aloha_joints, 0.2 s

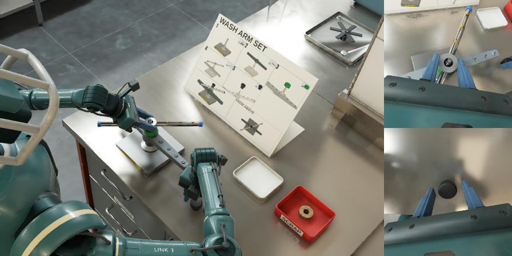R joints 72 40 -87 93 77 -82 -143, 480 -184 29, -1 1 -100, 27 -96 -2, 54. L joints 41 33 -50 116 -149 71 32, 521 73 130, 65 -35 -67, -48 -88 0, 35. Torso joints 483. Base. Camera -105 -645 1202, 50 43 -75, 72 -69 7
[0.722, 0.580, -0.867, 2.028, -2.603, 1.246, 0.564, 0.31, 1.262, 0.697, -1.521, 1.615, 1.345, -1.428, -2.488, 0.49, 0.483, 0.000, 0.000, 0.000]

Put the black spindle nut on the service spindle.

[0.712, 0.581, -0.871, 2.024, -2.613, 1.233, 0.563, 0.20, 1.252, 0.694, -1.525, 1.607, 1.337, -1.418, -2.491, 0.49, 0.483, 0.000, 0.000, 0.000]
